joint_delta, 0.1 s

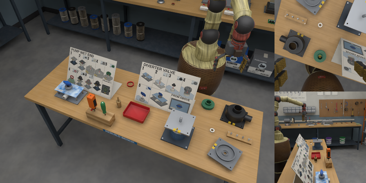R joints 0 -5 14 99 0 72 0, 498 -1 447, 0 0 -100, 0 -100 0, 132. Torso joints 248. Base. Camera 1441 -450 1259, -69 -4 -72, -4 100 -2

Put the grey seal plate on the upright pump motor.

R500500500500499500500500
